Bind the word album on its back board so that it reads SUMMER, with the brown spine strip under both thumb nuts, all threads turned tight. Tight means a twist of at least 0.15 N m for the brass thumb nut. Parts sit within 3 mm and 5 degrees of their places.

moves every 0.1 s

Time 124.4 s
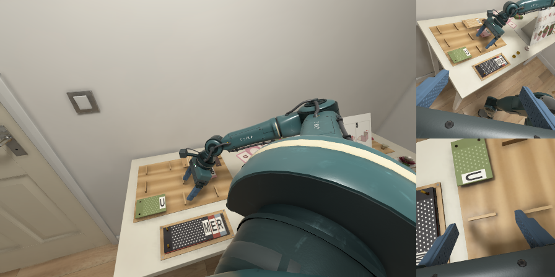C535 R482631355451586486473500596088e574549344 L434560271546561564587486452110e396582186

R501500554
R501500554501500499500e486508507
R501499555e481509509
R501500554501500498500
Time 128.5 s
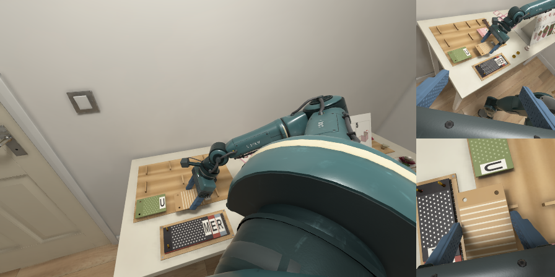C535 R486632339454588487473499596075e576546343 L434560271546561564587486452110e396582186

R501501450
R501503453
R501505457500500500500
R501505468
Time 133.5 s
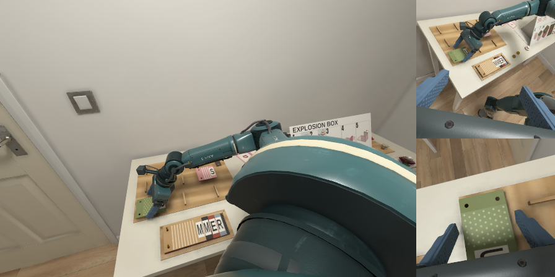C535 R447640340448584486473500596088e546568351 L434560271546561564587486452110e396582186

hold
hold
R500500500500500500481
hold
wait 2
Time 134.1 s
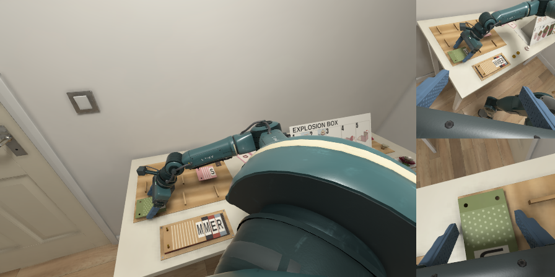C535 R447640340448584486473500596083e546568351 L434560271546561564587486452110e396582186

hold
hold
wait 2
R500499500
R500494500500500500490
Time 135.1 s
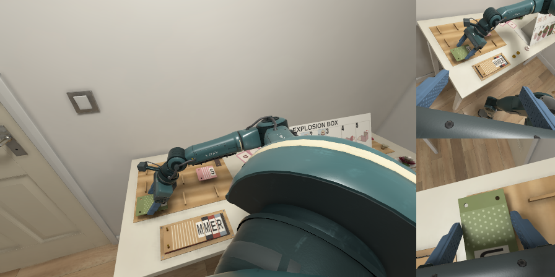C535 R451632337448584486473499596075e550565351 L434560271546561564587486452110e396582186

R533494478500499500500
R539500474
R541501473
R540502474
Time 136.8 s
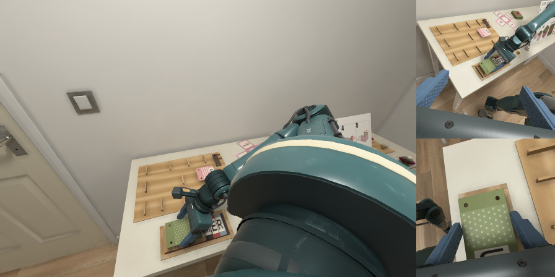C535 R480634314449585485472500596075e572554345 L434560271546561564587486452110e396582186

R493502499500501500500
R497504500
R499506500
R500507500
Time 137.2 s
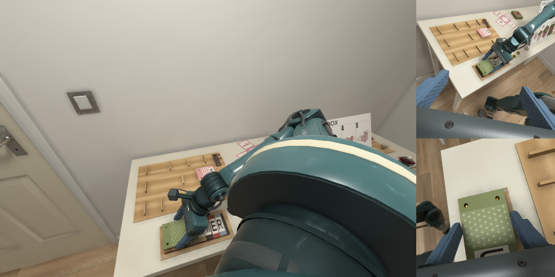C535 R478636314449585486473500596075e570556345 L434560271546561564587486452110e396582186

R501509500
R500511500
R500507500
hold
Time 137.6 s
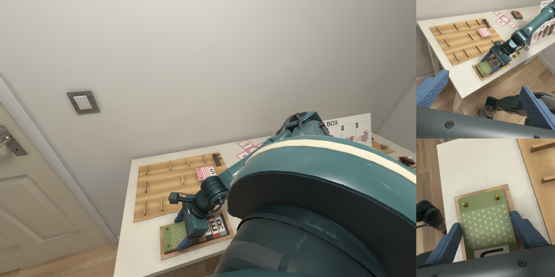C535 R478639314449585486473500596075e569558345 L434560271546561564587486452110e396582186

R500500500
hold
R500500500500500500513
hold
hold
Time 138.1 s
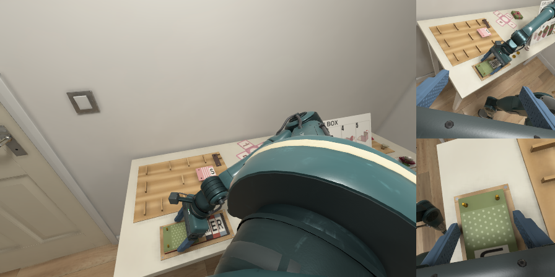C535 R478639314449585486473500596087e569558345 L434560271546561564587486452110e396582186

hold
R500499500
R500494500
R501488502
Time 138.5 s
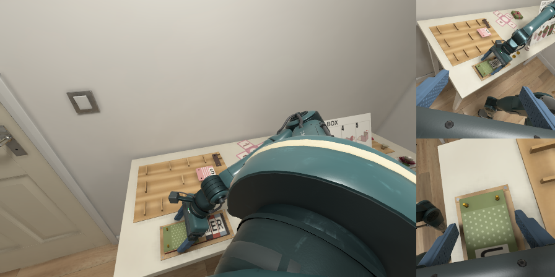C535 R478638314449585486473500596088e569558345 L434560271546561564587486452110e396582186

R503483509
R505480519
R509486531500499499500
R512495541500499498500
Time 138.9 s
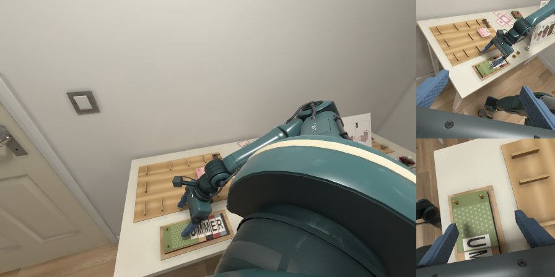C535 R481631324450585486473500596088e574550344 L434560271546561564587486452110e396582186

R514500546500500498500
R514500547500500498500
R514500547
R514500547501499498500
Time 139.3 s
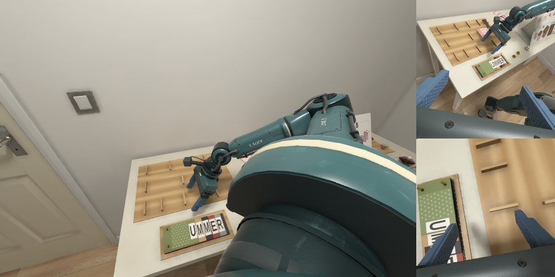C535 R488631345452587486473500596088e577545342 L434560271546561564587486452110e396582186

R514500547
R513500548501500498500
R514500548
R513500547
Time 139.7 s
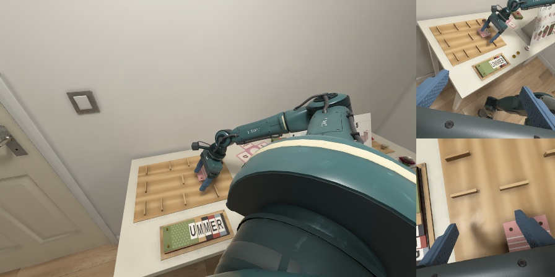C535 R494631365454588487473500596088e577545342 L434560271546561564587486452110e396582186

R512501544500500499500
R511502539
R508502528
R505501517
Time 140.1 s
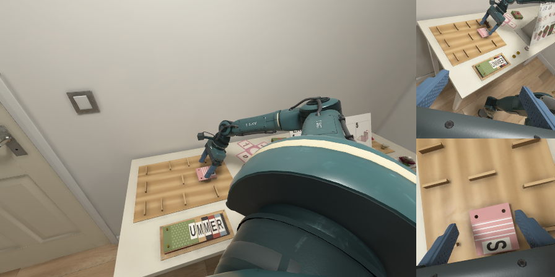C535 R498632380455588487473500596088e574548344 L434560271546561564587486452110e396582186

R502500508501500500500
hold
R500501500
hold
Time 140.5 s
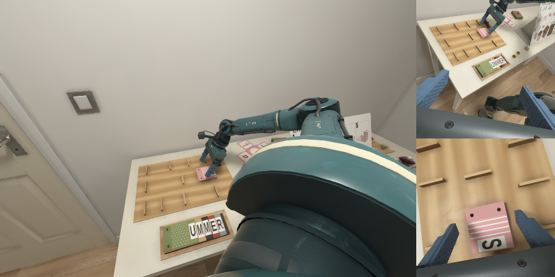C535 R498632381455588488473500596088e574548344 L434560271546561564587486452110e396582186

hold
R501506500
R502512500
R502518500499500500500
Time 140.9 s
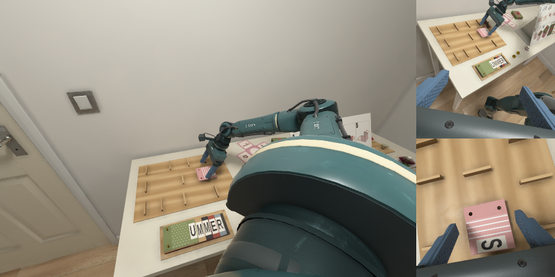C535 R499635381455588488473500596088e573549345 L434560271546561564587486452110e396582186

R501519501
R500514500
R500507500
hold
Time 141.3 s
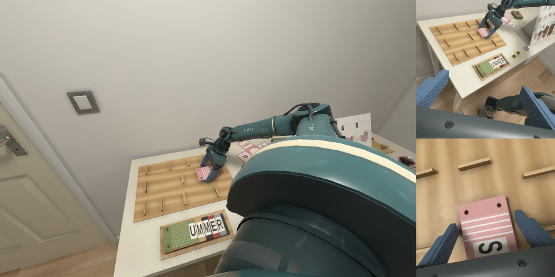C535 R499640381455588487473500596088e571552345 L434560271546561564587486452110e396582186

hold
R500500500500500500481
hold
hold
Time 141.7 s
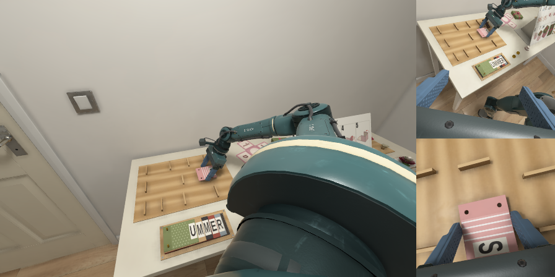C535 R499640381455588487473500596076e571552345 L434560271546561564587486452110e396582186

hold
R500499500
R500494500
R499487499500500500490
R498481493
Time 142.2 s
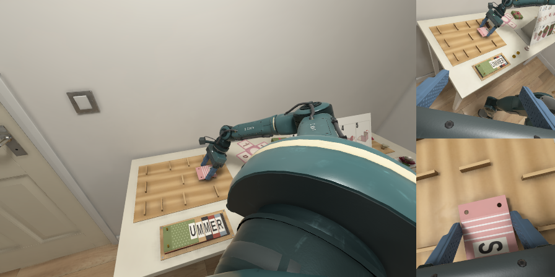C535 R499639381455588487473500596075e572551345 L434560271546561564587486452110e396582186

R496479484
R493486470
R490495459
R488500452500499500500
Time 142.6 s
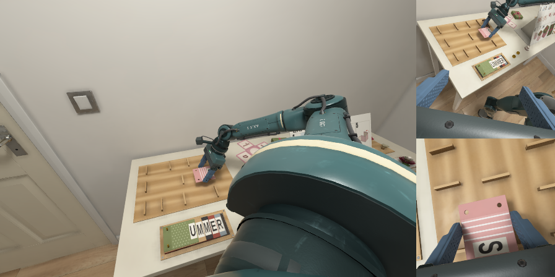C535 R496632369455588487473500596075e576545343 L434560271546561564587486452110e396582186

R488501451
R488501450500500499500
R488500451
R487500451500500500500
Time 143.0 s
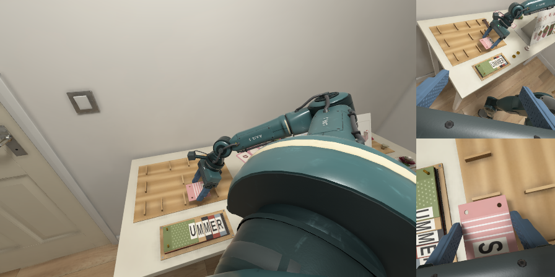C535 R490632348455589487473500596075e578544342 L434560271546561564587486452110e396582186

R487501451
R487501453
R488501455500500500500
R489503458
